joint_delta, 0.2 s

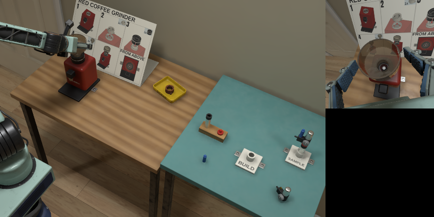R joints -70 54 -66 117 128 40 82, 634 212 1023, 71 25 -66, 33 -94 1, 116. Torso joints 418. Base. Camera -372 -720 2177, 58 29 -76, 49 -87 4

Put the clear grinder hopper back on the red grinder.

R500500500500499499500522
